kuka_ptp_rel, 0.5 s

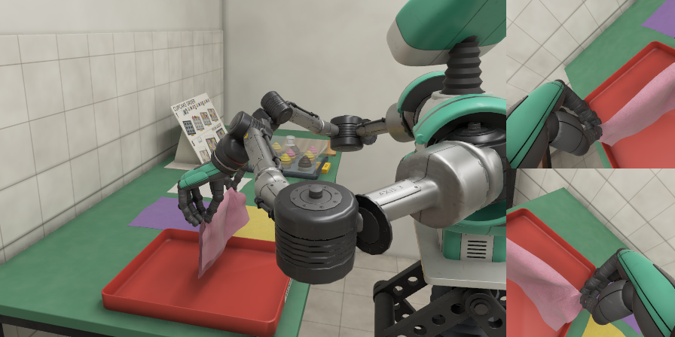R joints 65 40 -56 116 42 -88 53, 510 -89 211, 2 2 -100, 99 13 3, 0, tips 16 35 122, 21 46 124, 4 46 125, -13 47 122, -28 49 109. L joints 82 50 -75 118 52 -78 62, 505 110 210, 3 -1 -100, -99 10 -3, 0, tips 17 -34 123, 21 -47 125, 7 -46 124, -12 -47 122, -27 -49 109. Torso joints 277. Base. Camera 194 907 585, 24 -92 -30, -97 -25 2

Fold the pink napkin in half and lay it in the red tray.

R: PTP_REL {A1 -0.08, A2 0.20, A3 0.09, A4 0.14, A5 0.07, A6 0.08, A7 -0.01}
L: PTP_REL {A1 0.04, A2 -0.19, A3 -0.04, A4 -0.02, A5 -0.08, A6 -0.14, A7 0.10}
